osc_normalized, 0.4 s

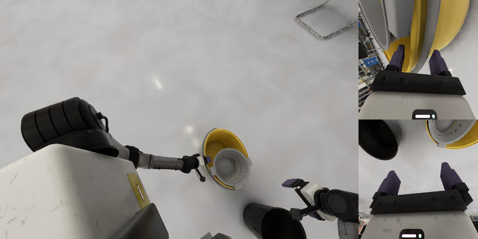R 531 -254 586, 0 0 -100, 0 100 0, 94. L 373 23 248, 73 -23 -65, -62 19 -76, 58. Base. Camera 189 47 1172, 19 31 -93, 86 -51 0

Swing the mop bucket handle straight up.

[0.000, 0.000, 0.000, 0.000, 0.000, 0.000, -1.00, 0.039, -0.013, 0.150, 0.000, 0.000, 0.000, -0.23, 0.000, 0.000, 0.000]
